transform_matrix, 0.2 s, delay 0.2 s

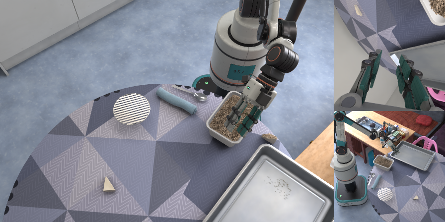R 637 -107 268, 59 -43 -68, 7 87 -49, 42. Camera 1095 -291 1110, -51 -5 -86, -8 100 -2
matrix: -0.803 0.074 0.591 0.637 -0.239 0.869 -0.433 -0.107 -0.546 -0.489 -0.681 0.268; gripper: 0.042

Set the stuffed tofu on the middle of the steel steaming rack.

matrix: -0.715 0.277 0.642 0.659 0.192 0.961 -0.200 -0.074 -0.672 -0.020 -0.741 0.233
